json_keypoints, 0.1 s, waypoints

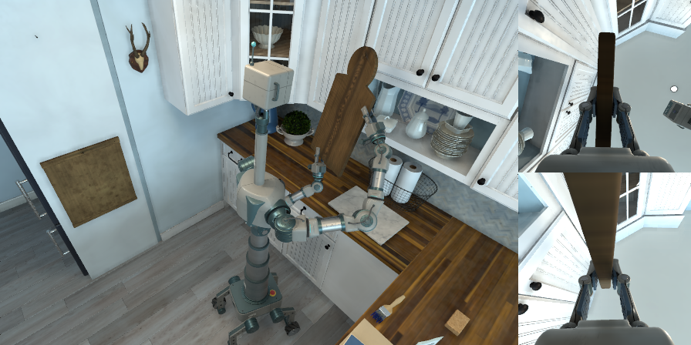R 528 -6 770, 10 87 49, -98 0 20, 20. L 459 197 420, 19 42 89, -98 0 20, 20. Base. Camera -460 -1020 1469, 31 70 -64, 92 -38 3
{"right": {"points": [516.4, -109.5, 710.9, 547.6, -5.6, 765.9, 508.8, -5.6, 773.6]}, "left": {"points": [436.9, 146.3, 313.2, 439.8, 196.9, 423.8, 478.5, 196.9, 415.7]}, "base": [0.0, 0.0, 0.000]}

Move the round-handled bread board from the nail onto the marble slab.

{"right": {"points": [514.1, -109.3, 712.5, 535.1, -5.2, 769.3, 515.2, -5.2, 773.2]}, "left": {"points": [435.6, 146.4, 318.3, 447.8, 196.2, 427.3, 467.5, 196.4, 423.2]}, "base": [11.0, -6.7, -0.039]}
